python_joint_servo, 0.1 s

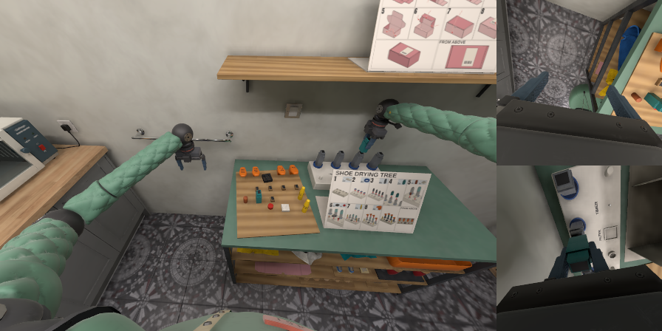R joints 86 49 -101 58 -85 76 -83, 947 -599 1056, 0 0 -100, -100 -1 0, 36. L joints 39 45 -41 102 58 -102 41, 760 328 1006, 0 0 -100, 6 -100 0, 110. Torso joints 876. Base. Camera 149 3 1638, 71 5 -70, 6 -100 0
right.servo_j([1.493, 0.862, -1.761, 1.007, -1.479, 1.327, -1.442])
right.gripper.move(0.036)
left.servo_j([0.674, 0.784, -0.715, 1.779, 1.006, -1.788, 0.722])
left.gripper.move(0.110)
torso.move(0.876)
base.move(0.000, 0.000, 0.000)

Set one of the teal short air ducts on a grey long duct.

right.servo_j([1.479, 0.852, -1.760, 0.976, -1.480, 1.311, -1.460])
right.gripper.move(0.026)
left.servo_j([0.673, 0.785, -0.714, 1.781, 1.007, -1.788, 0.723])
